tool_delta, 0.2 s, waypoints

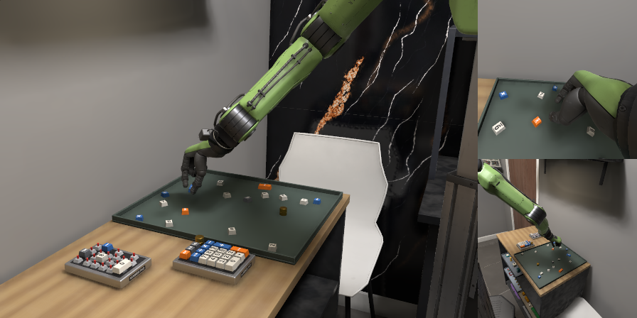R -118 433 1126, -25 97 -7, -57 -8 82, 13, tips 15 28 124, 15 66 125, 6 44 74, -10 40 66. Base. Camera 500, 0 31 95, 100 -1 0

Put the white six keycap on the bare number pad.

R448510487500500509501t500500500i500500500m500500500r500500499 B500500500
